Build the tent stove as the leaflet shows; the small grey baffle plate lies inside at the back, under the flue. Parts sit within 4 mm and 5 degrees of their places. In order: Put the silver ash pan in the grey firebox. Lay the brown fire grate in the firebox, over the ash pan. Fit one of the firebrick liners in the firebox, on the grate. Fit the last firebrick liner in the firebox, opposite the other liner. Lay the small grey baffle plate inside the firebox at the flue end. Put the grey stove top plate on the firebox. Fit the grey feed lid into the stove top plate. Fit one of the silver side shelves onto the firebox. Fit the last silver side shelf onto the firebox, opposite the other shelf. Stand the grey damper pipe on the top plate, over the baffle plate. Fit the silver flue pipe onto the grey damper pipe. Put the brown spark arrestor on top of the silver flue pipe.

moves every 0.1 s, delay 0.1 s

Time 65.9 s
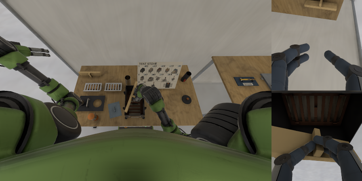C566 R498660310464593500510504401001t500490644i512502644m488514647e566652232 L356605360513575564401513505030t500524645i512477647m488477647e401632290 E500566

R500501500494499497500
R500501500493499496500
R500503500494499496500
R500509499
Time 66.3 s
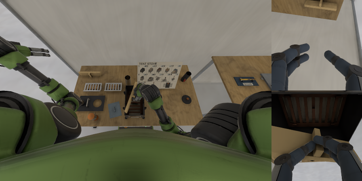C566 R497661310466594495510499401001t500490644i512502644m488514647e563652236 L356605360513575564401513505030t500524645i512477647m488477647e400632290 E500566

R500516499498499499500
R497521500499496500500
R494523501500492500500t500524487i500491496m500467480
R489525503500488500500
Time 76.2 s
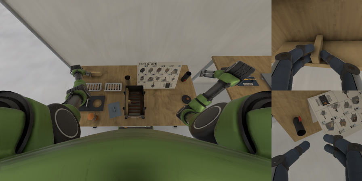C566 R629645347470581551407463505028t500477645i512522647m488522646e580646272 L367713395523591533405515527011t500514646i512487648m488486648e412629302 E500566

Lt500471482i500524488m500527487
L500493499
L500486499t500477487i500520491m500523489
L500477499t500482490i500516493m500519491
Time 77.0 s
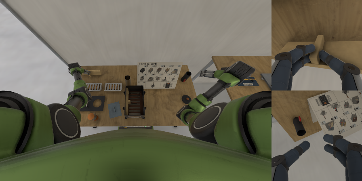C566 R629645347470581551407463505028t500477645i512522647m488522646e580646272 L367706395523591533405515527007t500511644i512488646m488486647e413632299 E500566

Lt500474485i500523489m500527486
hold
hold
R500498499 L500497499
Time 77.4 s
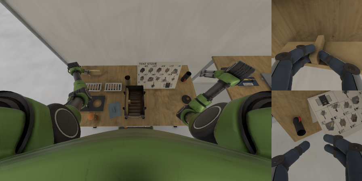C566 R629645347470581551407463505028t500477645i512522647m488522646e580646272 L367705395524591533405515527007t500511644i512489646m488486647e414633298 E500566

R500494499e499495500 L500493499e499494502
R500488499e499489500 L500487499e499487502
R501480499e499480500 L500479499e499478502
R501473498e500475501 L500472499e500473502
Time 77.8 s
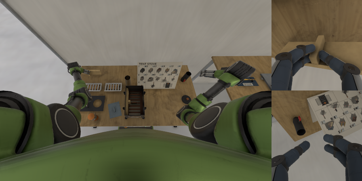C566 R629644347470581551407463505028t500477645i512522647m488522646e580645272 L367704395524591533405515527007t500511644i512489647m488486647e414632298 E500566

R501466498e502471502 L500465499e500472501
R500465498e502471503 L500465499e500472501
R500468499e501472502 L501467499t500475486i500523488m500528485e500472501
R500472499e500473501 L501471499e500472501
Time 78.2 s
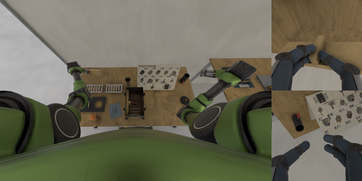C566 R629643347470581551407463505028t500477645i512522647m488522646e581646272 L367703395523591533405515527007t500511644i512489647m488486647e414633298 E500566

R500473499e499473500 L500471499e500472501
R500473499e499473500 L500472499e499472502
R500473499e499473500 L500472499e499471502
R500473499e499473500 L500471499e499471502
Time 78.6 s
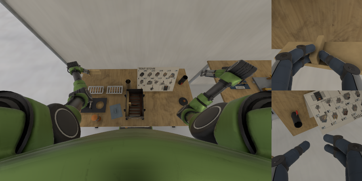C566 R629643347470581551407463505028t500477645i512522647m488522646e581646272 L367703395524591533405515527007t500511644i512489647m488486647e414633298 E500566

R500473499e499473500 L500471499e499471501
R500472499e499473500 L500471499e499472501
R501473499e499473500 L500472498e499472501
R501475499e498473499 L500474498e499471502
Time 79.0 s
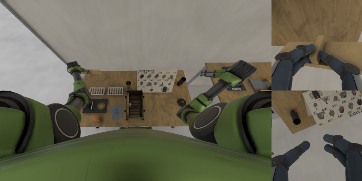C566 R629643347470581551407463505028t500477645i512522647m488522646e581645272 L367703395524591533405515527007t500511644i512489647m488486647e414632298 E500566

R501480499e497475498 L500479498e499471503
R500487498 L500486499e499479503
Lt500476487
hold
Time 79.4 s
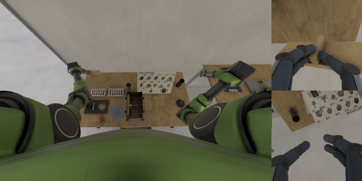C566 R629645347470581551407463505028t500477645i512522647m488522646e580646272 L367705395524591533405515527007t500511644i512489647m488486647e414632298 E500566

hold
L513496493500500497500
L527495485499501494500
L547493475498503493500
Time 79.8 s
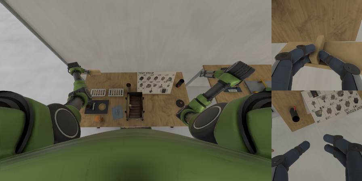C566 R629645347470581551407463505028t500477645i512522647m488522646e580646272 L367705395524591533405515527007t500511644i512489646m488486647e414633298 E500566

L561490467498507494500
L570487462498510496500m500529484
L574485459499513498500
L575483457500515499500
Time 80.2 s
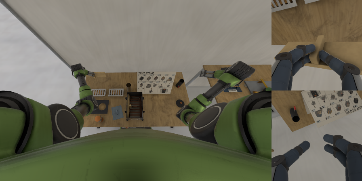C566 R629645347470581551407463505028t500477645i512522647m488522646e580646272 L386702385532590529408522532007t500511644i512489646m488486647e424643286 E500566

L575483456500516499500
L574482455500517499500
L573482455500517499500
L572481454500518499500
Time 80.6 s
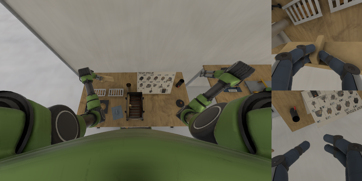C566 R629645347470581551407463505028t500477645i512522647m488522646e580646272 L410697371537590523415523547007t500511644i512489646m488486647e435651269 E500566

L571481453500519499500
L571481453500520499500
L571481452500521499500
L571481452500523499500
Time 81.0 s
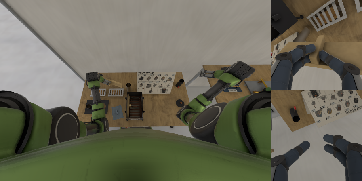C566 R629645347470581551407463505028t500477645i512522647m488522646e580646272 L431692358540590516424523561007t500511644i512489646m488486647e442653253 E500566

L570482451500524499500t500477488m500529483
L569483450500525499500
L569483450500526499500
L569485449500528499500
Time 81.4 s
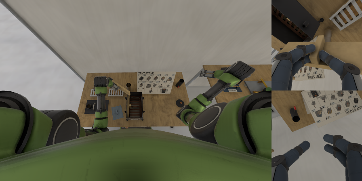C566 R629645347470581551407463505028t500477645i512522647m488522646e580646272 L458685340543590504445523580007t500511644i512489646m488486647e443653240 E500566

L569488448500530499500
L568496446500531499500
L564505448500531499500
L552523457500526499500
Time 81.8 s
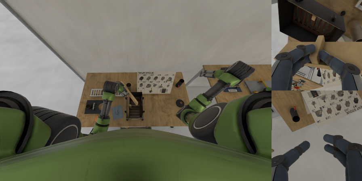C566 R629645347470581551407463505028t500477645i512522647m488522646e580646272 L481681323542590490474522594007t500511644i512489646m488486647e439652233 E500566

L537538468500519499500
L520543482500511499500
L508536492
L502523498
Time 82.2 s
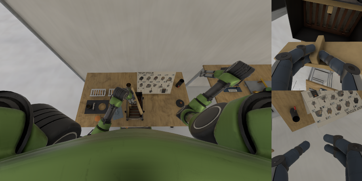C566 R629645347470581551407463505028t500477645i512522647m488522646e580646272 L495691311538590480498523597007t500511644i512489646m488486647e433651230 E500566

hold
L499503499
hold
hold
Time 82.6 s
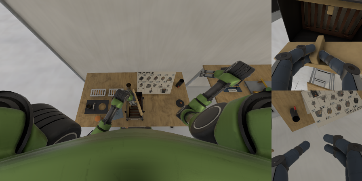C566 R629645347470581551407463505028t500477645i512522647m488522646e580646272 L496697310538590479500523597007t500511644i512489646m488486647e433651229 E500566

hold
L498511499500500499500
L499522499499502498500
L504532500499507498500
